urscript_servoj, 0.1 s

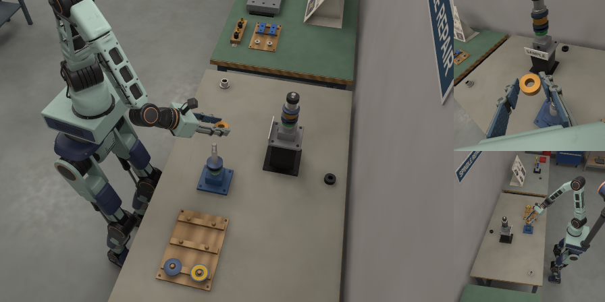R joints 34 17 11 133 83 49 37, 494 38 1089, 53 63 -57, 77 -64 2, 47. Torso joints 424. Base. Camera 856 -799 2061, -24 59 -77, 93 37 0
servoj([0.5939, 0.3020, 0.1980, 2.3185, 1.4415, 0.8622, 0.6398])
rq_move(168)
set_torso([0.424])
set_base([0.000, 0.000, 0.0000])

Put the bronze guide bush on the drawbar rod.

servoj([0.6465, 0.3006, 0.1413, 2.2653, 1.3361, 0.9211, 0.7069])
rq_move(186)
